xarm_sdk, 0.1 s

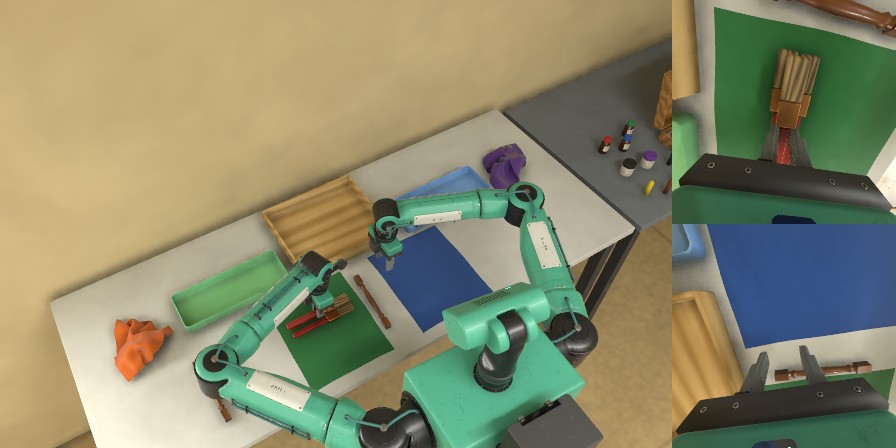R 600 -69 78, 0 -1 -100, -100 -5 0, 45. L 556 174 44, 0 1 -100, -100 -5 0, 15. Base. Camera -326 536 1566, 58 -28 -77, -46 -89 -2
right.set_servo_cartesian([599.8, -68.7, 77.7, 179.9, -0.7, -87.0])
right.set_gripper_position(348)
left.set_servo_cartesian([556.1, 174.3, 44.4, -179.9, 0.4, -87.1])
left.set_gripper_position(115)
base.move(0.0, 0.0, 0.0)

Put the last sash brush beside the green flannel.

right.set_servo_cartesian([599.7, -68.6, 77.8, 179.9, -0.7, -87.0])
left.set_servo_cartesian([555.5, 173.5, 43.4, -180.0, 0.4, -87.1])
left.set_gripper_position(1)
base.move(0.0, -0.1, 0.0)
